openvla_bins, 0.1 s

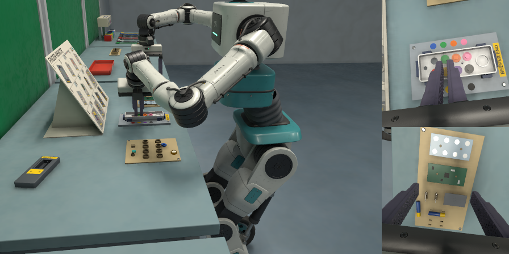R -193 -200 1498, -2 93 37, -99 3 -14, 98. L -195 -55 1251, -9 58 81, 99 -4 14, 8. Base. Camera 1252, 2 -93 -37

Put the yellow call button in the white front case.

128 128 128 128 128 128 196 128 128 128 128 130 129 26 128 128 128
